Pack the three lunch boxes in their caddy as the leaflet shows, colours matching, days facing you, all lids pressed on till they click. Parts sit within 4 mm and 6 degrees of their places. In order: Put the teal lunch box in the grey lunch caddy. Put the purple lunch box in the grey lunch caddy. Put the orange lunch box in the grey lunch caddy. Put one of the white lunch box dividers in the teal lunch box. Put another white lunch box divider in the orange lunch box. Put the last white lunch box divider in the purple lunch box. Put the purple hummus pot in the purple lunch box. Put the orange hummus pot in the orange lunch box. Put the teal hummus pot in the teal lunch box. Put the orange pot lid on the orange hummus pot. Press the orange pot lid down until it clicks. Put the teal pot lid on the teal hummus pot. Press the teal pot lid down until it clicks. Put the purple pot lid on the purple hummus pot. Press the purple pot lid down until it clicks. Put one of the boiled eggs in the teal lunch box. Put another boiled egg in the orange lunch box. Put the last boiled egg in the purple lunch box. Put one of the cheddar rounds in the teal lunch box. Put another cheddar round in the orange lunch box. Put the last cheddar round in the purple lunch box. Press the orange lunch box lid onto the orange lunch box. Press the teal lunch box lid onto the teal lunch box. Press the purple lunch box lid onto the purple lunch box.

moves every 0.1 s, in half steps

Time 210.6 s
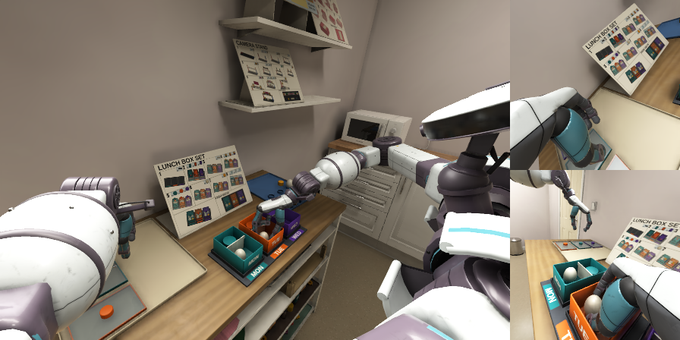C524 R519642423483591461401484506024t521527653i523588655m509555579e653573494 L417617374500600500542500409043t522474653i534410655m509410654e469555245

R500488500
R500476500
R500456500t501499500i500502500m499499514
R500444500t500503500i500498500e502466500
R500442500t500508499i501494499m500500507e502460500
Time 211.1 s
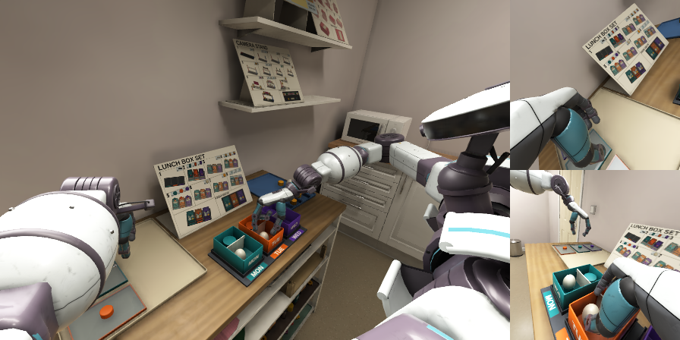C524 R519635423483591461401484506027t522525653i522592654m508553587e654569495 L417617374500600500542500409043t522474653i534410655m509410654e469555245

R505452513t499506499i500495499m500501500
R511468529t499499500i500501500m500501500
R518482554t499492501i499506501m500500502
R528490579t500490501i499507501m500500503
R536492600
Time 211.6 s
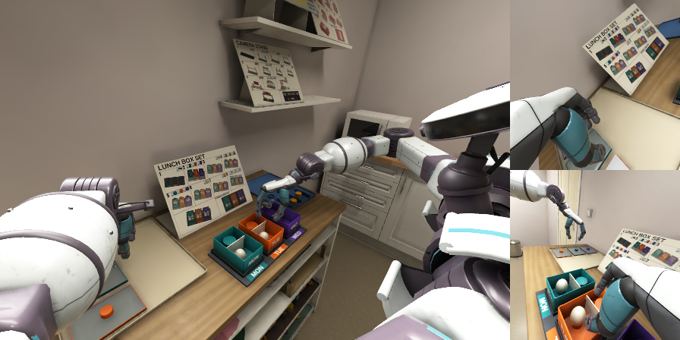C524 R523625433483591461401484506029t521524653i522593655m508554592e663563494 L417618374500600500542500409043t522474653i534410655m509410654e469555245

R539492611t500497500
R540492615e564504487
R542494617498500500500e558506486
R542494617e554516486
R542496617e544516486
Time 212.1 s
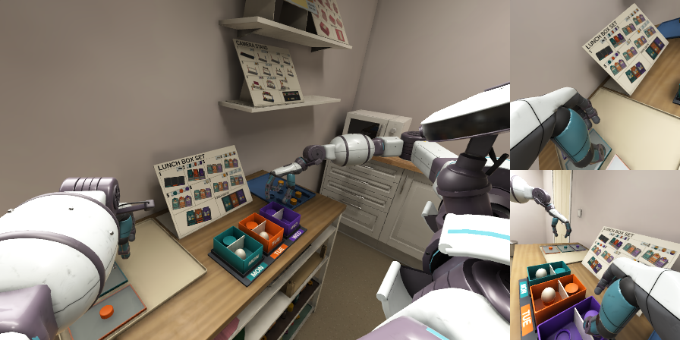C524 R533623464483590460402484506032t522522653i521594655m508554593e680565490 L417617374500600500542500409043t522474653i534410655m509410654e469555245

R542502617e533514489
R540506615e523512492
R540508615e519510494
R540506615e508506497
R542514615500498500500e500510500
